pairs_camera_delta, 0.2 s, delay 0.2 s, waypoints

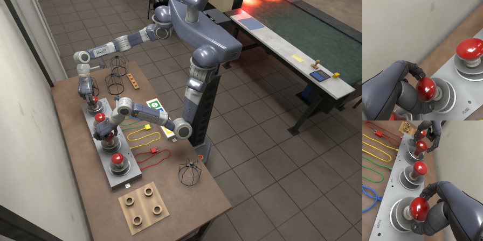R -520 -127 1305, -6 62 78, 15 78 -60, 62, tips 15 8 124, 24 85 126, 7 85 126, -10 40 66, -21 39 59. L -380 78 1152, -7 62 78, 95 -21 24, 62, tips 15 -8 125, 24 -85 126, 6 -85 126, -10 -40 66, -21 -39 60. Base. Camera 1117, 6 -62 -78

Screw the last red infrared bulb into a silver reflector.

R: position x=+0 y=+1 z=-1 rotation rx=+2.3 ry=-26.9 rz=-33.6 grip=+1 thumb thumb_x=+0 thumb_y=+1 thumb_z=+0 index index_x=+0 index_y=+1 index_z=+0 middle middle_x=+0 middle_y=+0 middle_z=+0 ring ring_x=+0 ring_y=+0 ring_z=+0 little little_x=+0 little_y=+0 little_z=+0 | L: position x=-1 y=+1 z=+0 rotation rx=+2.6 ry=-26.4 rz=-33.8 grip=+1 thumb thumb_x=+1 thumb_y=-1 thumb_z=+0 index index_x=+1 index_y=+0 index_z=+0 middle middle_x=+0 middle_y=+0 middle_z=+0 ring ring_x=+0 ring_y=+0 ring_z=+0 little little_x=+0 little_y=+0 little_z=-1 | base forward=+0 left=+0 turn_left=+0.0
